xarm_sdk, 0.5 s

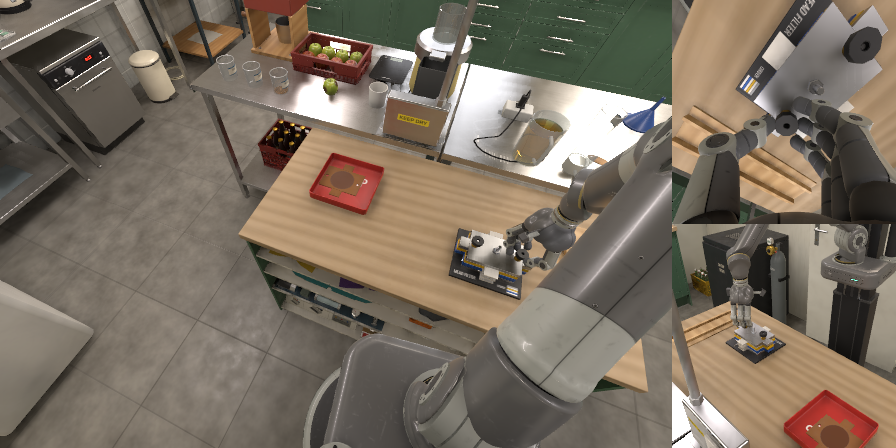R 537 -240 967, 0 0 -100, 86 51 0, 28, tips 0 -23 176, 30 20 178, 0 28 179, -30 21 178. Base. Camera 8 175 1730, 53 14 -83, 26 -97 0
arm.set_servo_cartesian([537.0, -240.2, 967.0, 179.9, 0.0, 120.8])
arm.set_gripper_position(155)
arm.move_thumb(0.0, -23.1, 175.8)
arm.move_index(30.3, 19.9, 177.6)
arm.move_middle(0.0, 28.0, 179.1)
arm.move_ring(-30.3, 20.7, 177.8)
base.move(0.0, 0.0, 0.0)

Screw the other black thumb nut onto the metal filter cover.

arm.set_servo_cartesian([539.3, -236.8, 965.8, 179.9, -0.1, 56.2])
arm.set_gripper_position(71)
arm.move_thumb(0.0, -17.9, 173.9)
arm.move_index(30.3, 18.9, 177.6)
arm.move_middle(0.0, 22.4, 178.0)
arm.move_ring(-30.3, 19.7, 177.8)
base.move(-0.1, 0.0, 0.0)
